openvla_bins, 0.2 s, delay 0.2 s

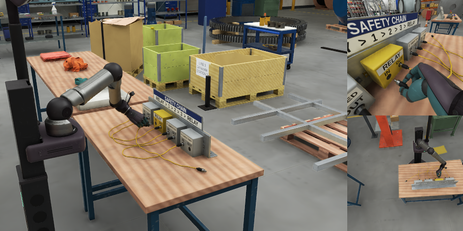R -169 54 2246, 45 58 68, 68 28 -68, 3, tips 15 36 123, 15 63 125, 7 45 63, -10 43 55, -22 42 51. Base. Camera 915, 0 -93 -37

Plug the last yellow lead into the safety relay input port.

128 128 128 128 128 128 0 128 128 128 128 128 128 128 128 128 128 128 128 128 128 128 128 128 128
